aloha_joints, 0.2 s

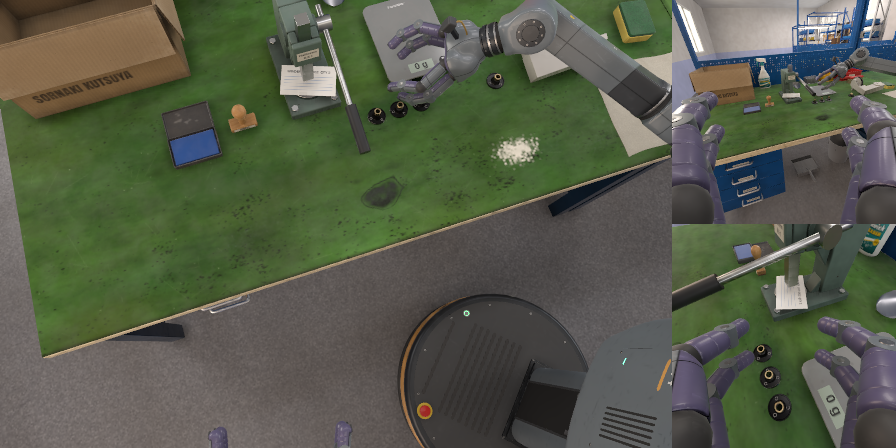R joints -15 53 24 100 -93 54 -129, 658 -449 122, 75 34 -57, 42 -91 1, 79, tips 22 -50 176, 22 49 176, -22 49 176, -22 -49 176. L joints 3 14 33 114 -82 91 -152, 537 262 286, 48 -87 -7, -87 -48 -8, 151, tips 22 88 176, 22 -88 176, -22 -88 176, -22 88 176. Torso joints 571. Camera 531 117 998, 11 -22 -97, -89 -45 1
[0.045, 0.245, 0.576, 1.983, -1.429, 1.586, -2.650, 1.00, 0.022, 0.088, 0.176, 0.022, -0.088, 0.176, -0.022, -0.088, 0.176, -0.022, 0.088, 0.176, -0.262, 0.930, 0.427, 1.741, -1.625, 0.943, -2.249, 0.52, 0.022, -0.050, 0.176, 0.022, 0.049, 0.176, -0.022, 0.049, 0.176, -0.022, -0.049, 0.176, 0.571]

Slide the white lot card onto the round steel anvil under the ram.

[0.045, 0.245, 0.576, 1.983, -1.429, 1.586, -2.650, 1.00, 0.022, 0.088, 0.176, 0.022, -0.088, 0.176, -0.022, -0.088, 0.176, -0.022, 0.088, 0.176, -0.260, 0.930, 0.427, 1.740, -1.623, 0.946, -2.250, 0.53, 0.022, -0.049, 0.176, 0.022, 0.049, 0.176, -0.022, 0.049, 0.176, -0.022, -0.049, 0.176, 0.571]
